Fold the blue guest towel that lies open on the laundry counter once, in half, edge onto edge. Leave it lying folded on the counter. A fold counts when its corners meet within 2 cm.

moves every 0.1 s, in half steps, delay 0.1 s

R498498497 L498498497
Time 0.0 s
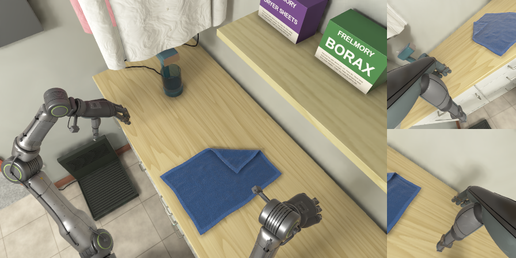C557 R568724310500600500588500548114t518487647i525624648m505625649r485625645l467623622e520735250 L409724398500600500413500452114t518513647i525376648m505376649r485375645l467377622e330726359

R498494501503498501500
R498488508506496501500
R496478517513492502500 L501498497
R495466526520488502500
R490458532526484505500
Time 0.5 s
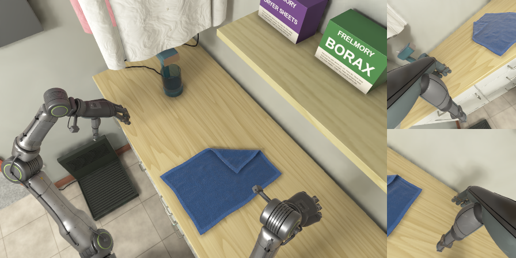C557 R567722312499600504586499551114t518487647i525624648m505625649r485625645l467623622e518732249 L409725398500600500413500452114t518513647i525376648m505376649r485375645l467377622e330726359

R484452536530480507500
R474448535531480509500
R468448532532480510500
R459446528533480512500
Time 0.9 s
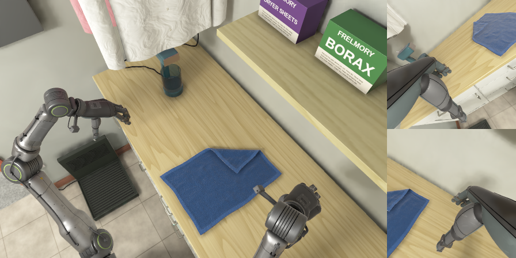C557 R564714319494598519580493560114t518487647i525624648m505625649r485625645l467623622e516726246 L409725398500600500413500452114t518513647i525376648m505376649r485375645l467377622e330726358

R452446525533480515500
R451450519529480517500
R453456515524484516500
R461466510518486514500
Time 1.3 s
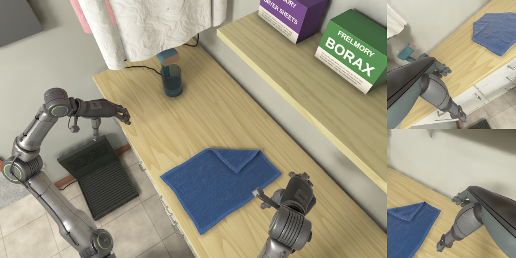C557 R556706325483592535573489567114t518487647i525624648m505625649r485625645l467623622e516725244 L409725398500600500413500452114t518513647i525376648m505376649r485375645l467377622e330726358

R471476506514490510500
R482484502
hold
hold
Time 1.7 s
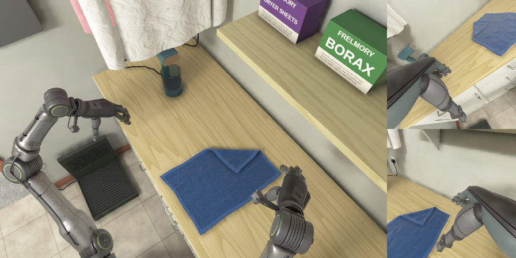C557 R551702327476588540570487570114t518487647i525624648m505625649r485625645l467623622e516724243 L409725398500600500413500452114t518513647i525376648m505376649r485375645l467377622e330726359

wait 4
R497498495
R497498492
hold
hold
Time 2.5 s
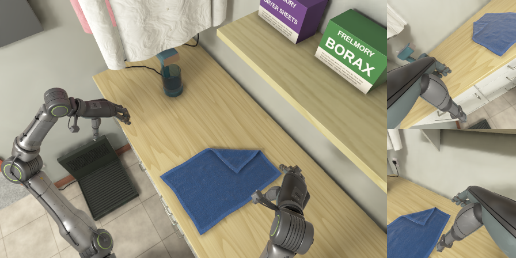C557 R551701327476588540570487570114t518487647i525624648m505625649r485625645l467623622e516724243 L409725398500600500413500452114t518513647i525376648m505376649r485375645l467377622e330726359

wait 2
R498500497
L498494497
Re510508505 L498490497e501494502
Re516510507 L499486498e502490503
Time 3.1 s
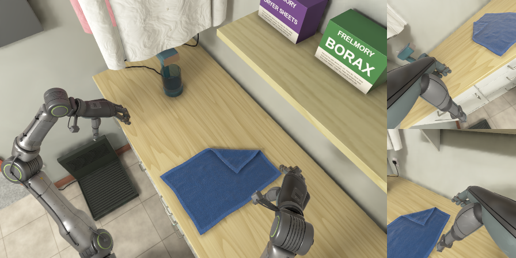C557 R551701326476588540570487570114t518487647i525624648m505625649r485625645l467623622e517725243 L409724398500600500413500452114t518513647i525376648m505376649r485375645l467377622e330726358

Re523514507 L499482498e500486504
Re524514509 L501480497e502482503
Re526514507 L500476496e501478502
R498500497e526514507 L500470496e501474502
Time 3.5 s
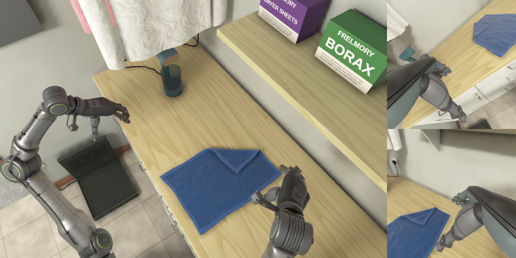C557 R551701326476588540570487570114t518487647i525624648m505625649r485625645l467623622e521727244 L409722398500600500413500452114t518513647i525376648m505376649r485375645l467377622e330723358

Re529514508 L498466497e501470502
Re529514508 L499464498e502466503
Re529512508 L499460498e502464503
Re529512508 L499458498e502460503
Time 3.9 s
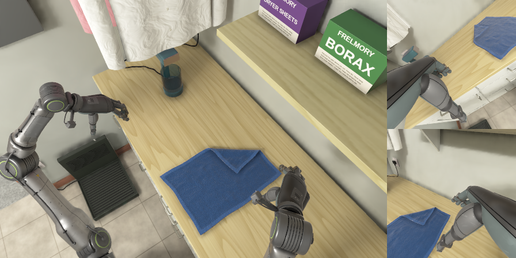C557 R551701326476588540570487570114t518487647i525624648m505625649r485625645l467623622e526729245 L409716398500600500413500452114t518513647i525376648m505376649r485375645l467377622e330717358

Re529510508 L498454497e502456503
Re526510507 L500452496e502454503
Re526508507 L500448496e501452502
Re525508506 L501446497e502448503
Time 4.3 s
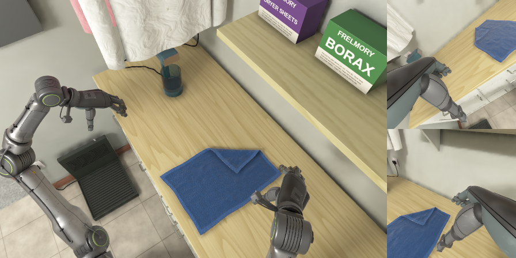C557 R551702326476588541570487570114t518487647i525624648m505625649r485625645l467623622e531731246 L409709398500600500413500452114t518513647i525376648m505376649r485375645l467377622e330709358

Re523508507 L499444498e502446503
Re520506506 L499444498e502446503
Re519506507 L498442497e503444501
Re518504506 L500440496e503442498
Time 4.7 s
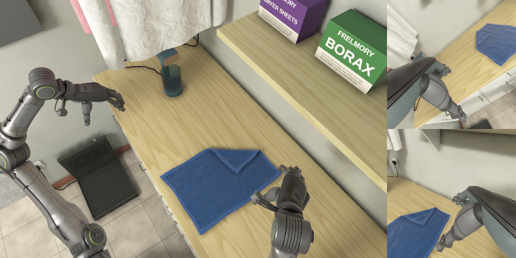C557 R551702326476588541570487570114t518487647i525624648m505625649r485625645l467623622e535733247 L409700398500600500413500452114t518513647i525376648m505376649r485375645l467377622e330700359

Re515504505 L500438496e505440497
Re515504505 L500438496e505438497
Re512504504 L498438497e505440497
Re510502505 L498438497e504440495
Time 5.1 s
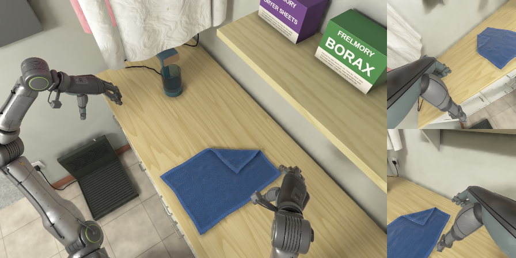C557 R551702326476588541570487570114t518487647i525624648m505625649r485625645l467623622e538733248 L409690398500600500412500452114t518513647i525376648m505376649r485375645l467377622e330690358

Re509502504 L498440497e505442497
Re508502505 L499442498e503444498
Re507502503 L501444497e503446501
Re507502503 L501444497e503446501
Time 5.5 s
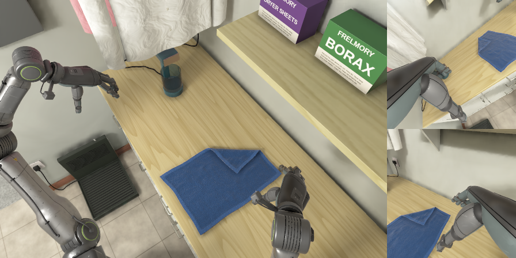C557 R551702326476588541570487570114t518487647i525624648m505625649r485625645l467623622e539734248 L409680398500600500413500452114t518513647i525376648m505376649r485375645l467377622e330680357

Re504500502 L500446496e502448503
Re502500503 L498446497e502448503
Re501500502 L498446497e502448503
Re501500502 L498446497e502450503
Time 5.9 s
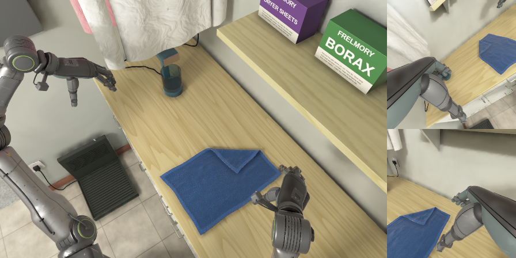C557 R551702326476588540570487570114t518487647i525624648m505625649r485625645l467623622e540734248 L409671398500600500413500452114t518513647i525376648m505376649r485375645l467377622e330671357

Re498500501 L500448496e501452506
Re498500501 L500452496e499456510
Re497500502 L500456496e498458513
Re497500502 L498458497e499462510
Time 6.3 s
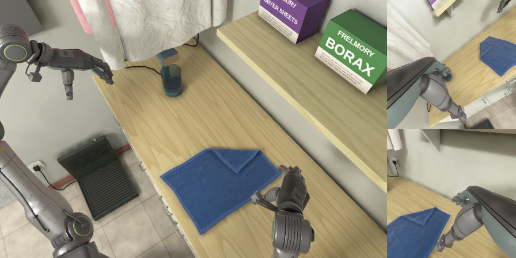C557 R551702326476588541570487570114t518487647i525624648m505625649r485625645l467623622e540734248 L409663398500600500413500452114t518513647i525376648m505376649r485375645l467377622e330663358

Re496498500 L498460497e501464506
Re496498500 L498464497e502466503
R500496496e496498500 L500468496e504470502
Re496498500 L500472496e504474502
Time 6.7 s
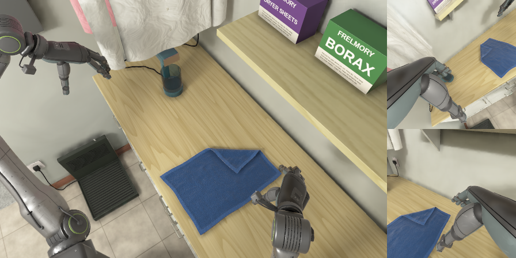C557 R551702326476588540570487570114t518487647i525624648m505625649r485625645l467623622e539734248 L409657398500600500413500452114t518513647i525376648m505376649r485375645l467377622e330658359

L500476496e503478501
L498480497e503482501
L498484497e503486501
L498488497e503488501
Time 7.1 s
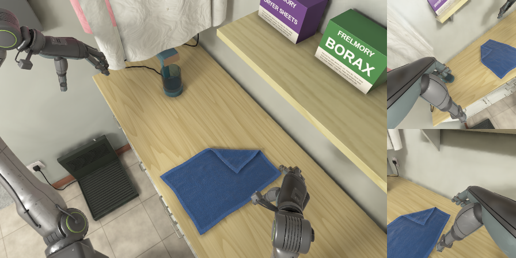C557 R551702326476588540570487570114t518487647i525624648m505625649r485625645l467623622e539734248 L409653398500600500413500452114t518513647i525376648m505376649r485375645l467377622e330655359

hold
hold
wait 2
L501498497
L505504497498502501500
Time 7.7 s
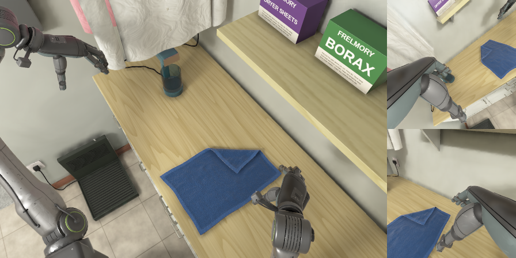C557 R551702326476588540570487570114t518487647i525624648m505625649r485625645l467623622e539733248 L409652398500600500413500452114t518513647i525376648m505376649r485375645l467377622e330654359

L510516496496504500500
L516530495494506501500
L525544494490508504500
L531556493489510505500
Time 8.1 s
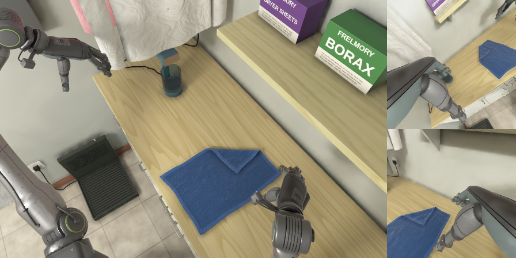C557 R551702326476588540570487570114t518487647i525624648m505625649r485625645l467623622e539733248 L412657398499600496411497454114t518513647i525376648m505376649r485375645l467377622e330656362

L538566488486512504500
L542576484484516505500
L545586477480518505500
L548594470478520507500
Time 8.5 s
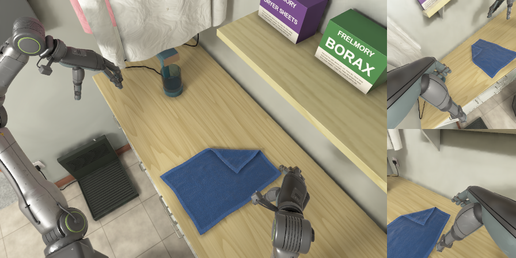C557 R551702326476588540570487570114t518487647i525624648m505625649r485625645l467623622e539733248 L418669395495599488408490462114t518513647i525376648m505376649r485375645l467377622e333663370

L549598462478520507500
L550600455478522507500
L546602445478522507500
L544602438478524507500e538578568
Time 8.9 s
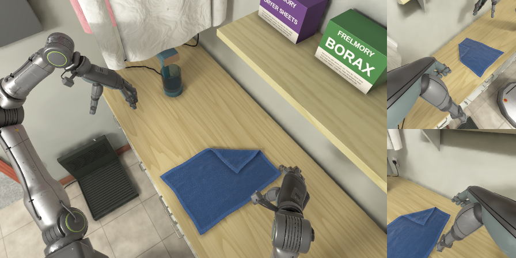C557 R551702326476588540570487570114t518487647i525624648m505625649r485625645l467623622e539733248 L427686388488596476405482476114t518513647i525376648m505376649r485375645l467377622e337674382

L540600432478526507500e539580563
L534596429479526508500e537574552
L528588424480524505500e545580557
L523584424481524507500e543586551
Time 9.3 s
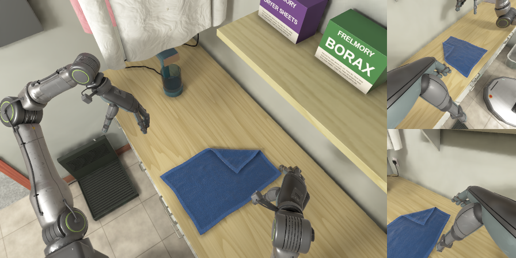C557 R551701326476588540570487570114t518487647i525624648m505625649r485625645l467623622e539733248 L433703376479592467403476493114t518513647i525376648m505376649r485375645l467377622e344687392

L517576426483522506500e546582547
L513568426484522505500e544578541
L508560429486520504500
L505552436488518503500
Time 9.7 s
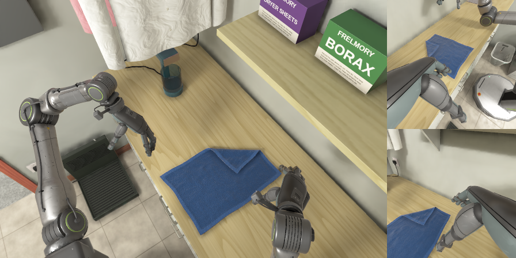C557 R551702326476588540570487570114t518487647i525624648m505625649r485625645l467623622e539733248 L435715364471588461404472508114t518513647i525376648m505376649r485375645l467377622e351699398

L502544442489516502500
L500534451489514502500
L498526459492512503500
L498518471494508501500
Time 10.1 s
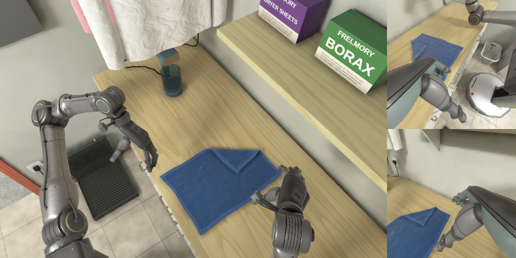C557 R551701326476588540570487570114t518487647i525624648m505625649r485625645l467623622e539733248 L435722355466585459406471518114t518513647i525376648m505376649r485375645l467377622e356707401

L497512480
L498504489
L497500492500502500500
hold
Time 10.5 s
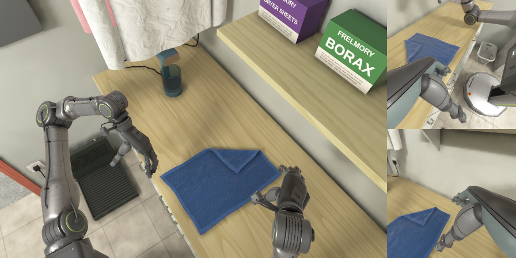C557 R551701326476588540570487570114t518487647i525624648m505625649r485625645l467623622e539733248 L435724353465584459406471521114t518513647i525376648m505376649r485375645l467377622e357709402

hold
hold
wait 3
L496496498
L495496496
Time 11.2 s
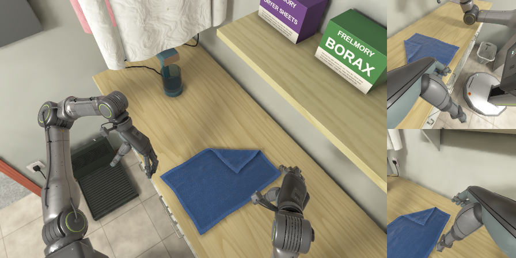C557 R551701326476588540570487570114t518487647i525624648m505625649r485625645l467623622e539733248 L435724353465584459407471521114t518513647i525376648m505376649r485375645l467377622e357710402

hold
hold
hold
hold
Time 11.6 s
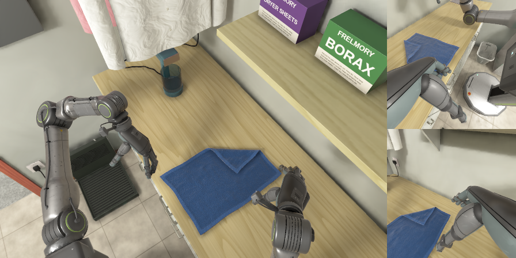C557 R551702326476588540570487570114t518487647i525624648m505625649r485625645l467623622e539733248 L435724353465584459407471521114t518513647i525376648m505376649r485375645l467377622e357709402

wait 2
Re498500501 Le501500502
L498500497
Re496500500 Le494490499
Re496502500 Le492486498
Re494500501 Le492480498
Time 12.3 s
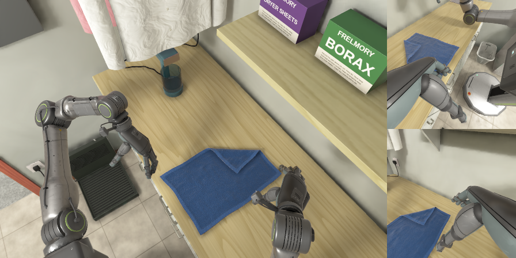C557 R551701326476588540570487570114t518487647i525624648m505625649r485625645l467623622e538733248 L435724353465584459407471521114t518513647i525376648m505376649r485375645l467377622e355707402

Re493502500 Le489480497
R498500497e493502500 Le489478497
Re491500501 Le489476497
Re490500499 Le489474497
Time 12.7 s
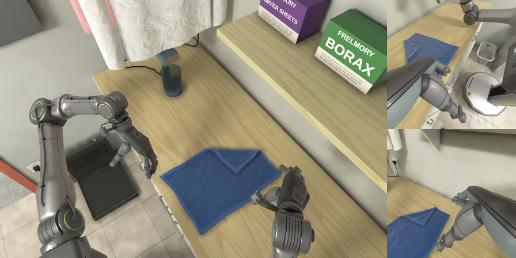C557 R551701326476588540570487570114t518487647i525624648m505625649r485625645l467623622e537733248 L435724353464584459407471521114t518513647i525376648m505376649r485375645l467377622e353701401

Re488498500 Le490474499
Re487498498 L499500498e490474499
Re485498498 Le493476500
Re485498498 Le496478500
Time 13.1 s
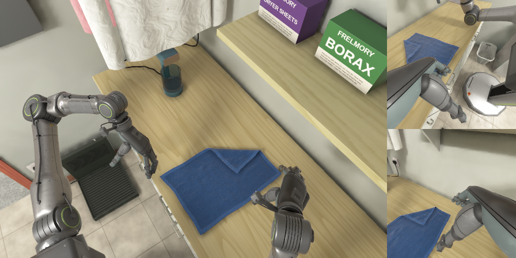C557 R551701326476588540570487570114t518487647i525624648m505625649r485625645l467623622e535733248 L435724353464584459407471521114t518513647i525376648m505376649r485375645l467377622e351696400

Re483496499 Le497482502
R501500497e482496497 Le497486502
Re482494497 Le499488503
Re481494496 Le499494503
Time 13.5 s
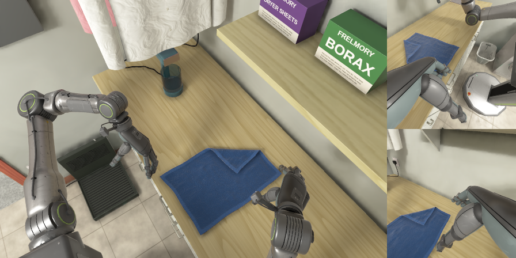C557 R551702326476588540570487570114t518487647i525624648m505625649r485625645l467623622e532732247 L435724353465584459407471521114t518513647i525376648m505376649r485375645l467377622e349691400

Re479494497 Le501498502
Re479492497 Le501502502
Re479492497 Le503506501
R498498497e479492497 Le503508501
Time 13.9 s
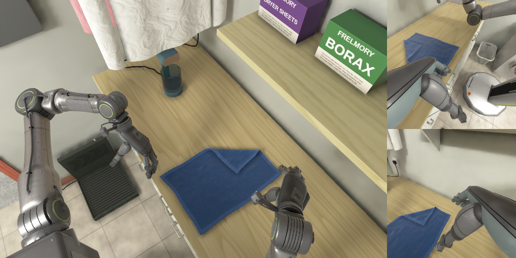C557 R551702326476588540570487570114t518487647i525624648m505625649r485625645l467623622e529731246 L435724353465584459407471521114t518513647i525376648m505376649r485375645l467377622e349690400

Re479492497 Le504510500
Re479490497 Le505512497
Re478490495 Le504514495
Re478488495 Le504514495
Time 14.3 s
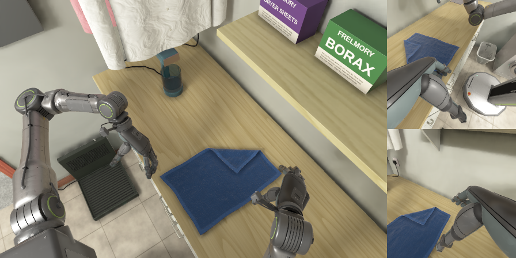C557 R551702326476588540570487570114t518487647i525624648m505625649r485625645l467623622e525730246 L435724353465584459407471521114t518513647i525376648m505376649r485375645l467377622e349690400

Re478488495 Le505516492
Re478488495 Le505514492
Re478486495 L498496497e504514491
Re477484493 Le503516489
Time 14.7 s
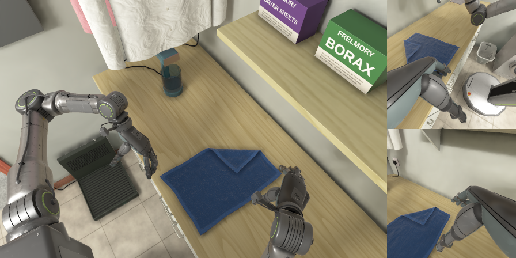C557 R551702326476588540570487570114t518487647i525624648m505625649r485625645l467623622e522728245 L435724353465584459407471521114t518513647i525376648m505376649r485375645l467377622e349691399

Re474484493 Le504516488
Re474482493 Le505518485
Re474482493 Le504518483
Re474480493 Le504516481
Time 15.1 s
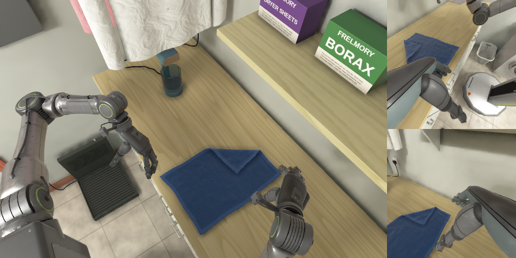C557 R551702326476588540570487570114t518487647i525624648m505625649r485625645l467623622e517725243 L435724353465584459407471521114t518513647i525376648m505376649r485375645l467377622e349693397

Re475480494 Le504514481
R498496497e480482494 Le503512482
Re483484496 Le505510485
Re488486496 L499496498e504508488
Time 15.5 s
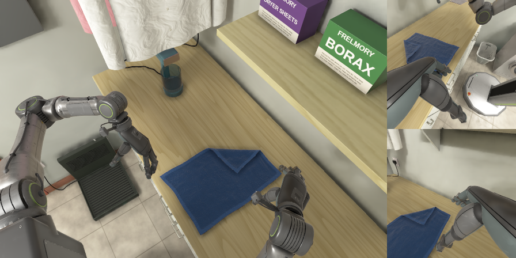C557 R551702326476588540570487570114t518487647i525624648m505625649r485625645l467623622e513723242 L435724353465584459407471521114t518513647i525376648m505376649r485375645l467377622e349694394

Re491488496 Le504508488
R501496497e492488498 Le504506491
Re493490497 L500496496
hold
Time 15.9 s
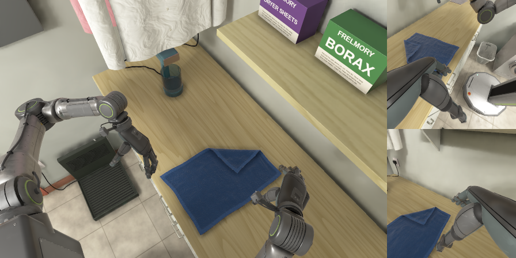C557 R551701326476588540570487570114t518487647i525624648m505625649r485625645l467623622e511721242 L435724353465584459407471521114t518513647i525376648m505376649r485375645l467377622e349695392

hold
hold
hold
hold
Li498500500m500515500r500506501l500501500
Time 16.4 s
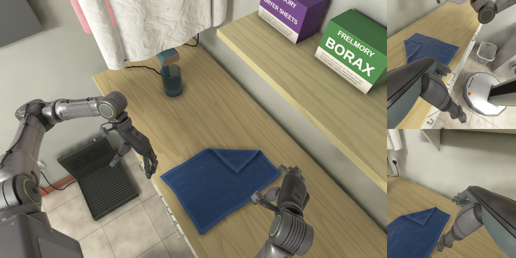C557 R551702326476588540570487570114t518487647i525624648m505625649r485625645l467623622e511721242 L435724353465584459407471521114t518513647i525376648m505376649r485375645l467377622e349695392

Li496500500m500547488r500532498l501518507
Li494500500m502566460r502569472l506554502
Lm503551443r503567442l509572472
Li497500500m503523456r499538443l506553444
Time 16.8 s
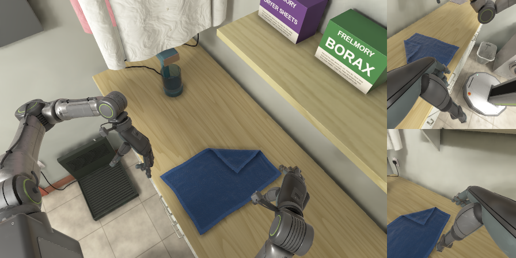C557 R551701326476588540570487570114t518487647i525624648m505625649r485625645l467623622e511721242 L435724353465584459407471521084t518513647i519377648m506444609r487444615l473435622e349695392

Lm501504480l502519454
Lm500500494r501500492
Lm500500498r501500497l501500495
Lr501500497l501500498
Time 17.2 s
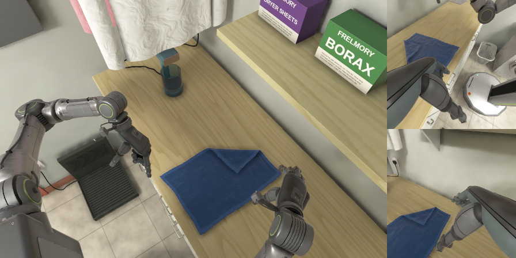C557 R551701326476588540570487570114t518487647i525624648m505625649r485625645l467623622e511721242 L435724353465584459407471521083t518513647i518376648m507448589r488453583l475454575e349695392

Ri498500500m500485500r500494501 Ll501500498
Ri496500500m500453488r500468498l502482507 Lr500500498l500500498
Ri494500500m502434460r502431472l506446502 Lr500499498l500500498
Rm503449443r503433442l508427472
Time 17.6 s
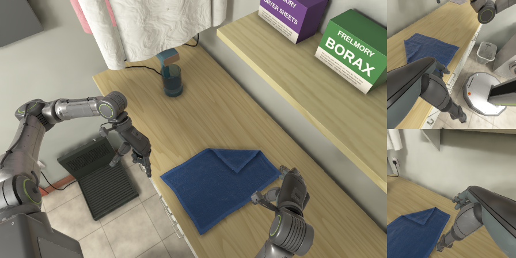C557 R551701326476588540570487570094t518487647i521624648m505574634r488585639l469598630e511721242 L435724353465584459407471521083t518513647i518376648m508448588r488453579l475454573e349695392

Ri497500500m503477456r499462443l506447444 Ll500499499
Rm501496480r501492468l502480452 Ll500499499
Rm500499494r501500491l500501476
Rr501500497l500502494
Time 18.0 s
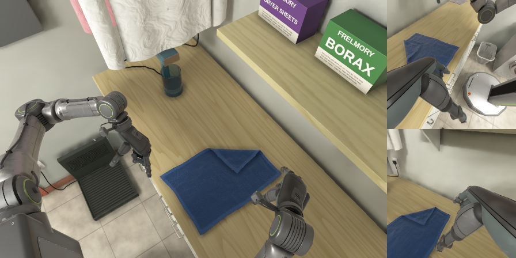C557 R551701326476588540570487570083t518487647i518624648m507552589r488547583l474546574e511721242 L435724353465584459407471521083t518513647i518376648m508448588r488452579l474454571e349695392

R499500498t500502501i500493502m500500499r500501495l500501497 L504498500502498499500t500497501i500507502
R497508502500496500500t500506501i500490501 L515502505502494496500t500494501i500510501
R493518507498492501500t500509501i500488501 L533508512504490495500t500491501i500512501
R488532515497486502500t500511501i500490500 L558514521505484492500t500490500i500511500
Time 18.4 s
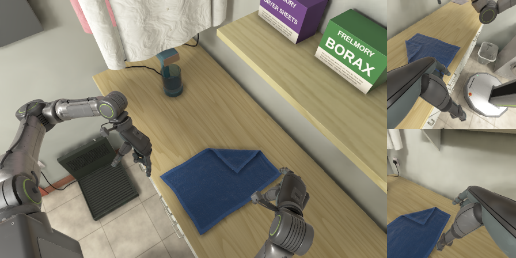C557 R551703327475588539569488571073t518492648i518613649m507552588r488548579l474547571e511721242 L437724354467585459406472518071t518506648i518387649m508448588r488452579l474453571e350696391

R485544521497480502500t500509500i500490500l501500500 L579518529508478490500t500490500i500510500
R483554525496476500500i500490500 L595522535509472488500t500490500i500510500
R481558526496474500500t500503499i500489500 L604524539512470485500t500490500i500510500
R479560527496474500500t500505500i500489500 L607524539512468485500t500489500i500511500
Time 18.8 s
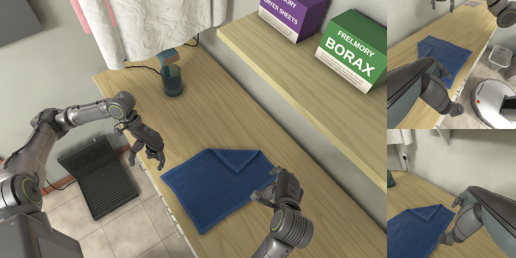C557 R548711331469589533559491580056t518502648i518600649m507552588r488548579l475547571e509722243 L452728360478588458403478504052t518494648i518400649m508448588r488452579l474453571e361709388

R479560527494476501500t500509500i500495500 L607522539513468487500t500489500i500505500
R479560527494476501500t500510500i500496500 L609522538513466487500t500490500i500504500
R479560527496476500500t500510500i500497500 L610522540513466487500t500499500i500503500
R479560527498474501500t500510500 L611522539513466487500t500493499i501513498m500500498r500500498l501500498
